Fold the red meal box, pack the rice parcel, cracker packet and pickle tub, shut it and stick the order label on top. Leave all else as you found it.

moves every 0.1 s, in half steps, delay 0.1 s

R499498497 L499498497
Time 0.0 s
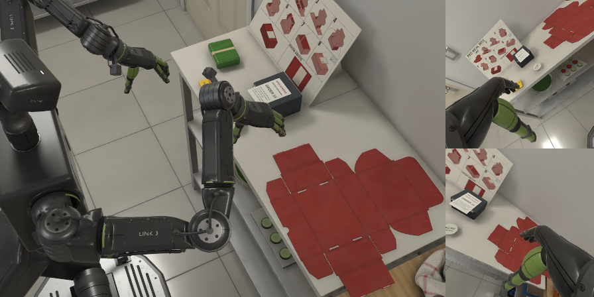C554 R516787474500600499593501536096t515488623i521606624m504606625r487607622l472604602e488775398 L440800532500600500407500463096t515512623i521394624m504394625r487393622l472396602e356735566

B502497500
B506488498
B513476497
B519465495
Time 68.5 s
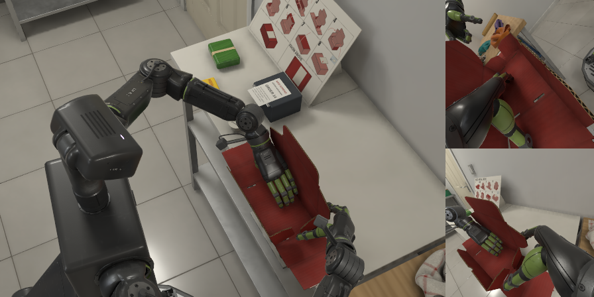C554 R553813424452571552573499569096t515488623i524604625m507606625r490540567l479539560e519797322 L528851477515599505460502592096t515537605i521370607m504369607r487369604l469375584e447792530

R512500459492522488500
R502500458491524486500 Lt505496503
R478510479486518481500
R449524510479512477500 Lt505496503i500503502
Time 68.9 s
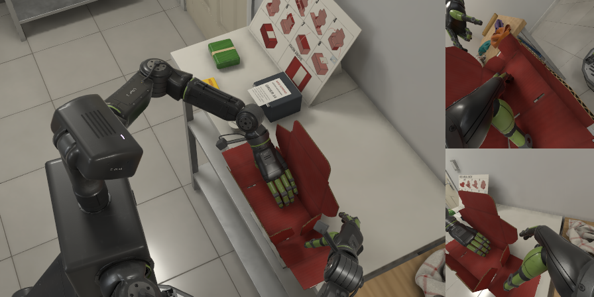C554 R559813417463576553580497560096t515488623i524606624m507606625r490540567l479539560e516794314 L528851477515599505460502592096t515537605i521370607m504369607r487369604l469375584e447792530

R428534534476506473500 Lm504515507
R425534541475504471500 Lt505495503
R430530546475504471500e523508539 Lm504515508
R437524550477504471500
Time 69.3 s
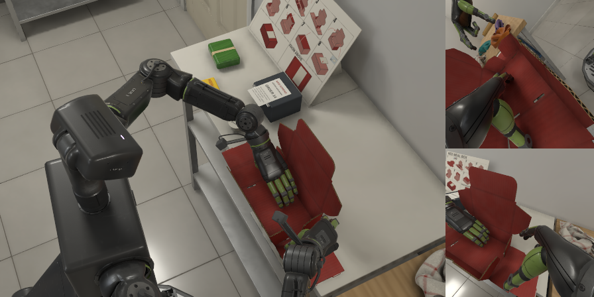C554 R548819419482588543584491554096t515488623i524606624m507606625r490540567l479539560e516794314 L528851477515599504460502592096t514537605i521370607m504369607r487369604l469375584e447792530

R442522554479504472500
R443524557479502472500
R457534550485502479500 Lm504516508
R477546536
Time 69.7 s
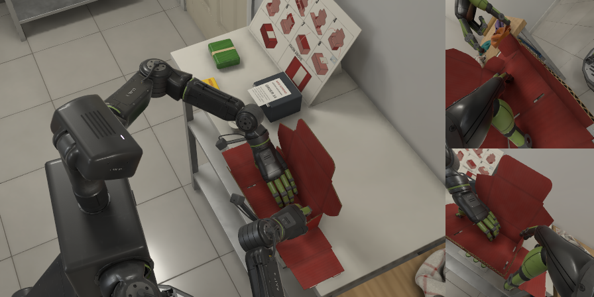C554 R533825430505596526582481554096t515488623i524606624m507606625r490540567l479539560e522798330 L528851477515599504460502592096t514537605i521370607m504369608r487369604l469375584e447793530

R497540523
R512520513
R522504511 Lm504517508
R521498513 Lt506496503
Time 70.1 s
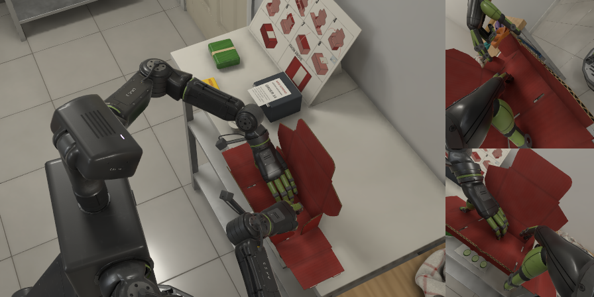C554 R531833436509597523582479554096t515488623i524606624m507606625r490540567l479539560e523803337 L528851477515599504460502592096t514537605i521371607m504369608r487369604l469375584e447793530

R521498513 Li501502502
R521500513
R510492497501498498500t501500500
R491480475499496497500t501501500e500480474
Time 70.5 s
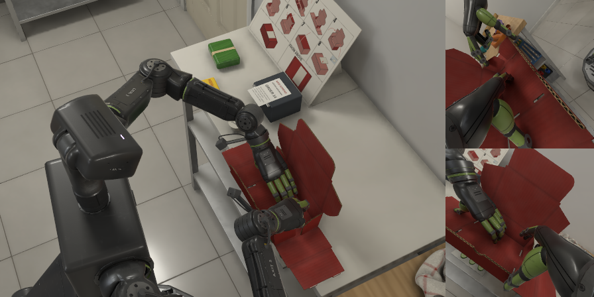C554 R536833438509597524581479554096t515487623i524606624m507606625r490540567l479539560e523803338 L528851477515599504460502592096t514537605i521370607m504369608r487369604l469375584e447793530

R488470459500492496500 Lm504518508
R501466455498484493500
R508472469498484493500
R504486489
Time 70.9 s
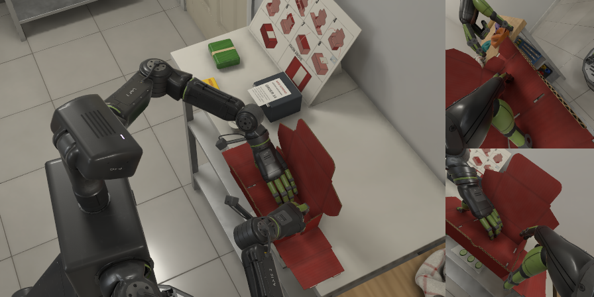C554 R535827430511597524577477560096t516488623i524606624m507606625r490540567l479539560e522798329 L528851477515599504460502592096t514537605i521370607m504369608r487369604l469375584e447793530

hold
R500500504
hold
R503500499500496500500t499510502i500490502m500493500 Lm504519507
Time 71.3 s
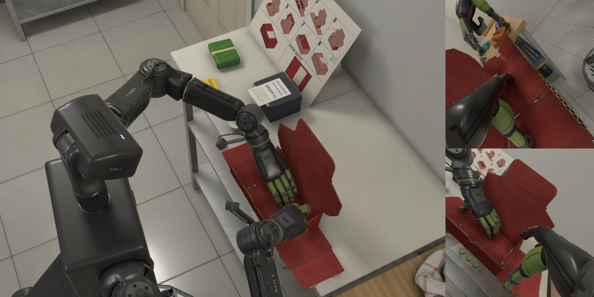C554 R536825428512596524574475562096t516488623i524606624m507606625r490540567l479539560e521796326 L528851477515599504460502592096t514537605i521370607m504369608r487369604l469375584e447793530

R508500484503484499500t499515502i500483502m500488500
R513500467504472495500i500485501m500488500
R516502459507466494500i500490500m500488500 Li501501501
R516502459509464493500i500497500m500495500 Lm504518508
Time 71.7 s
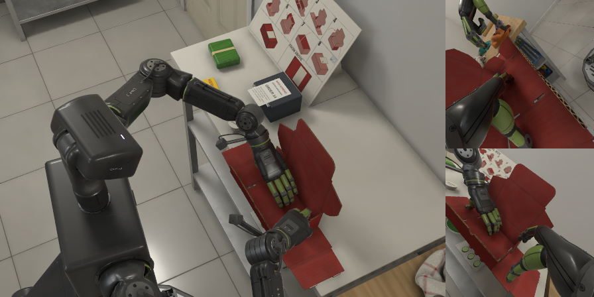C554 R538825423511596528564472572075t515502625i524590626m507594625r490540567l479539560e518794318 L528850477515599504460502592096t514537605i521371607m504370608r487369604l469375584e447793530

R515504461509464493500i500498500m500495500 Lm504517508
R514504465509464495500t500501498m500497500
R514502469509466495500t500498500i500497500m500496500l500500499
R514502471510470496500t500499500i500499500m500499500
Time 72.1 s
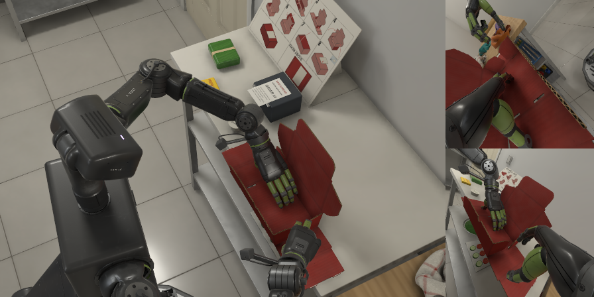C554 R541826414507593536541465584067t515505625i524587626m507588625r490540567l479539560e510789305 L528850477516599504460502592096t514537605i521371607m504370608r487369604l469375584e447793530

R513504473510472496500t500505500i500498500m500497500
R514506475509470495500t501519499i500492500m500491499r500500497l500501498 Li501501500m504516508
R513506477509468495500t500499499i500501500m500501500r500501500l500500501
R511506477513466494500t500497499m500503500
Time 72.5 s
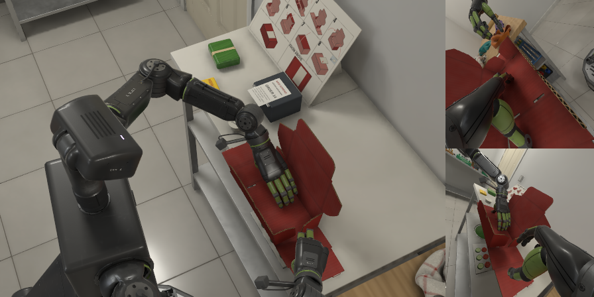C554 R543827409503591542523458588058t515510625i524584626m506584625r490540566l479539559e507787300 L528850477516599504460502592096t514537605i521371607m504370608r487369604l469375584e447793530

R513506477515466495500r500500501l500500501
R515508478515466495500t500498500
R517512479515466495500
R520518478515466495500l501500500 Li500500501
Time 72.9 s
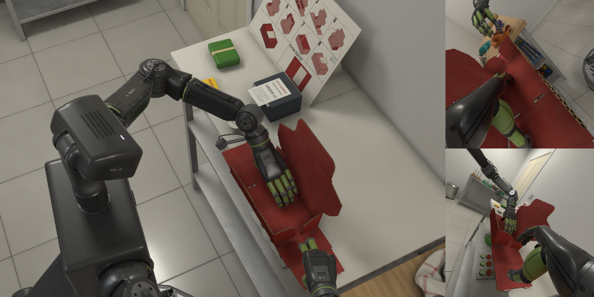C554 R546829402493585552497448585064t515507624i524586626m507587625r490540566l478539559e505794301 L528850477516599504460502592096t514537605i521371607m504370608r487369604l469375584e447793530

R518528481512470496500
R513544490510478497500 Lm503515508
R507558498505488498500
R501562503e505524519
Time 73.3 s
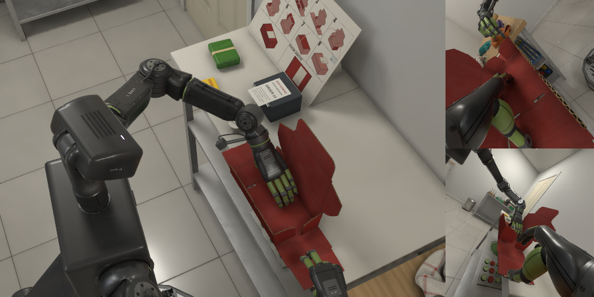C554 R549837399485581557479441578065t515507624i524586626m507587625r490540566l479539559e508802308 L528850477516599504460502592096t514537605i521370607m504370608r487369604l469375584e447793530

R496550511e503516514
R490528526e502512512 Li501500500
R484508535e502508507
R483496536e504502506
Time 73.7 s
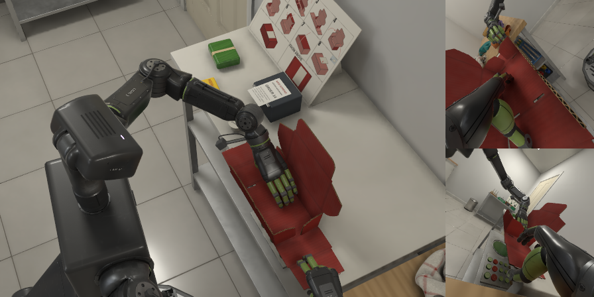C554 R548846402484581557478441578065t515507624i524586626m507587625r490540566l479539559e508806311 L528850477516599504460502592096t514537605i521370607m504370608r487369604l469375584e447792530

R487474533 Lm503515508
R492442525
R497422523
R500418532t500505500 Lm503514508
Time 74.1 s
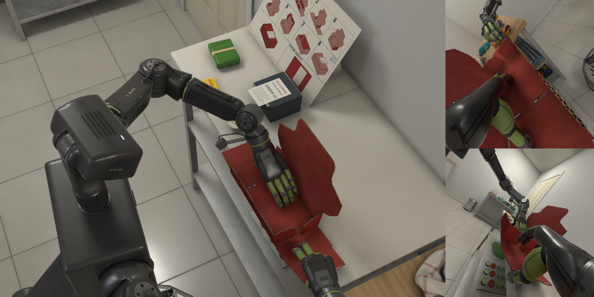C554 R545837407485581557478441578068t515503624i524586626m507587625r490540566l479539559e509805311 L528850477516599504460502592096t514537605i521370607m504370608r487369604l469375584e446793530

R502422544t500505500e525472514
R498430553
R491438561
R482446568500498500500t499503500
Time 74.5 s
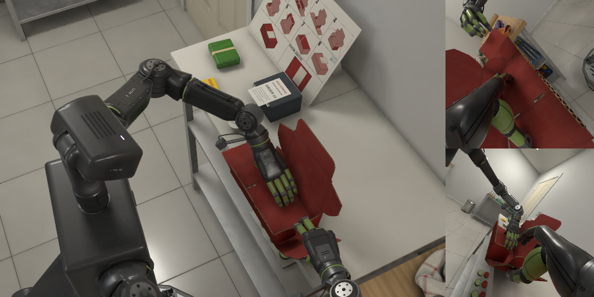C554 R545821417485581557479441578065t516506624i524586626m507587625r490540566l479539559e514799314 L528850477516599504460502592096t514537605i521370607m504370608r487369604l469375584e446793530

R478458573 Li500501500
R473470578e525486540
R470484581
R466498581
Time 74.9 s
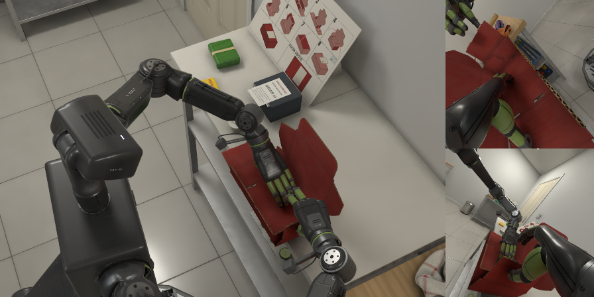C554 R540813433484581557478441578064t515507624i524586626m507587625r490540566l479539559e520796322 L528850477516599504460502592096t514537605i521370607m504370608r487369604l469375584e447793530

R472508564t499502501
R487506533
R500490496 Li501500500
R507468460504498501500t500504500
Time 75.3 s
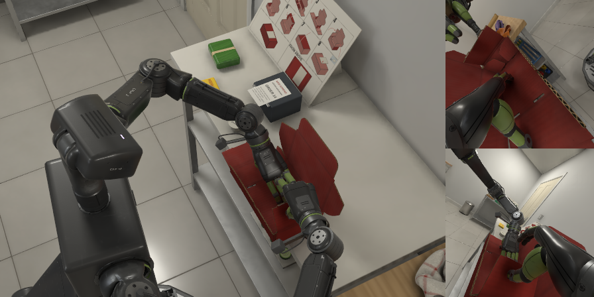C554 R535814443484581557478441578066t515506625i524586626m507587625r490540566l479539559e523797330 L528850477516599504460502592096t514537605i521370607m504370608r487369604l469375584e447793530

R518460434506494502500e485488455 Lm503514507
R532478420504492501500e483492457
R545496419502492501500e482502465 Lm503513507
R551510421502494501500t501500500e485504473
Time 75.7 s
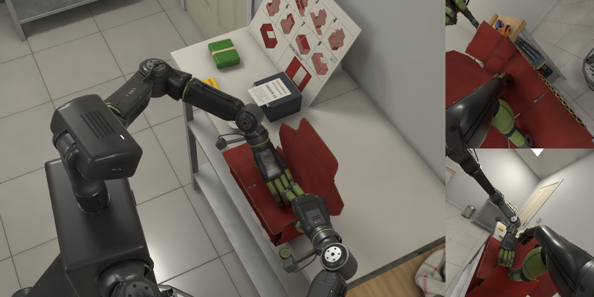C554 R540808428482579559475439575062t514509625i524586626m507587625r490540566l479539559e520795322 L528850477516599504460502592096t514537605i521370606m504370608r487369604l469375584e447793530

R553522422499494502500t501498500e487502478
R550530423e490502483 Li500501501
R547538426498496499500t500498500
R543546431496498499500
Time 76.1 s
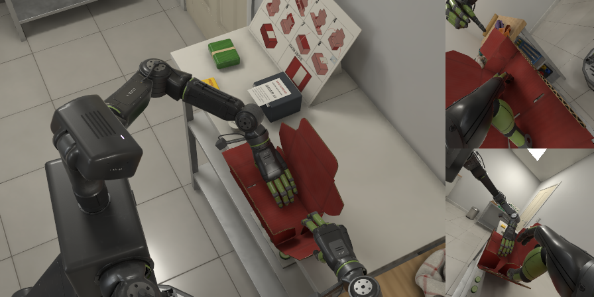C554 R550812412479579558473438574063t515508625i524586626m507587625r490540566l479539559e517795317 L528850477516599504460502592096t514537605i521370607m504370608r487369604l469375584e447793530

R538554436496498499500
R534562442496498499500 Li500500501
R525564454494500500500
R515552474e499506502
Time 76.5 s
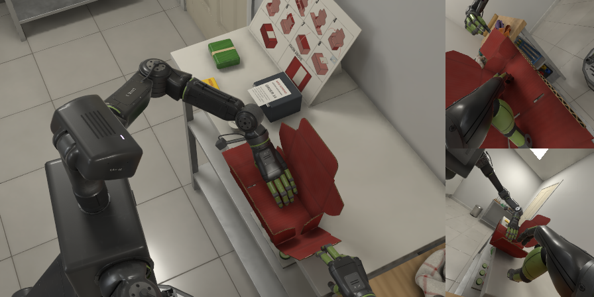C554 R558825395479580556472440575064t515507625i524586626m507587625r490540566l479539559e515798316 L528850477516599504460502592096t514537605i521370607m504370608r487369604l469375584e447793530

R506542490496500499500
R501536503 Li500501500m503512507
R493534517
R488522530498500499500
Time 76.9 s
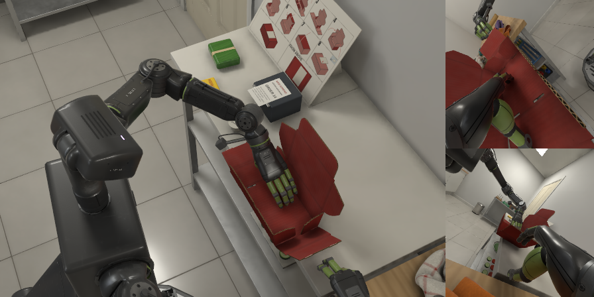C554 R560834393480581555471442576064t515507625i524586626m507587625r490540566l479539559e515801317 L528850477516599504460502592096t514537605i521370607m504370608r487369604l469375584e446793530

R487512532
hold
hold
hold
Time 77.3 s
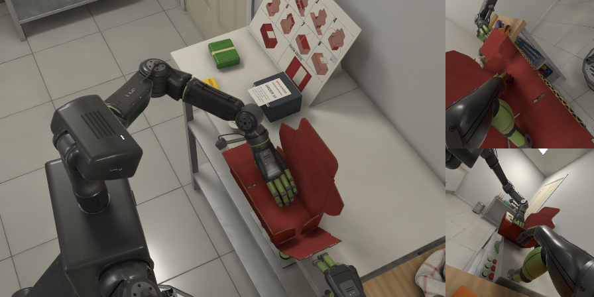C554 R558837397480582554471442577064t515507625i524586626m507587625r490540566l479539559e515803318 L528850477516599504460502592096t514537605i521370607m504370608r487369604l469375584e447793530

Lt505497503
R498498506
R490494524511498504500
R480488544522496509500e496534522
R472482554526496510500e490548526
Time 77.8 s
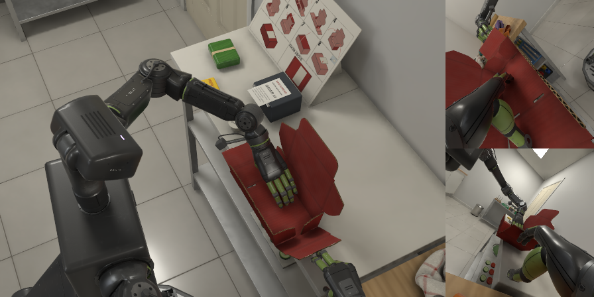C554 R556836401478578558472437573064t515507625i524586626m507587625r490540566l479539559e515804319 L528850477516599504460503592096t514537605i521370607m504370608r487369604l469375584e446793530

R470480553526496510500e484554528
R472482555522498509500e486550531 Lt506496503
R473484558518498509500 Lm503511506
R475486559514496508500
